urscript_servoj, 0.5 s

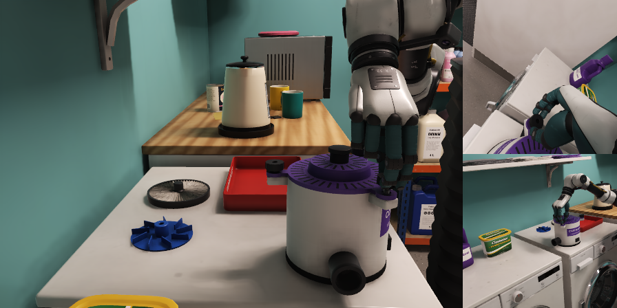R joints 31 13 92 23 -87 -13, 575 -281 176, 0 0 -100, 96 28 0, 20, tips 14 29 124, 24 64 126, 6 65 125, -10 42 56, -22 42 51. Torso joints 460. Base. Camera 1108 -275 354, -88 -38 -28, -38 92 -3
servoj([0.5414, 0.2280, 1.6052, 0.3952, -1.5209, -0.2321])
rq_move(201)
set_thumb([0.014, 0.029, 0.124])
set_index([0.024, 0.064, 0.126])
set_middle([0.006, 0.065, 0.125])
set_ring([-0.010, 0.042, 0.056])
set_little([-0.022, 0.042, 0.051])
set_torso([0.460])
set_base([0.000, 0.000, 0.0000])

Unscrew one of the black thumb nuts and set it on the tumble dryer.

servoj([0.5639, 0.2812, 1.6783, 0.4549, -1.6101, -0.1996])
rq_move(241)
set_thumb([0.017, 0.044, 0.120])
set_index([0.022, 0.055, 0.123])
set_middle([0.006, 0.059, 0.123])
set_ring([-0.011, 0.042, 0.057])
set_little([-0.021, 0.041, 0.052])
set_base([0.000, 0.000, -0.0002])
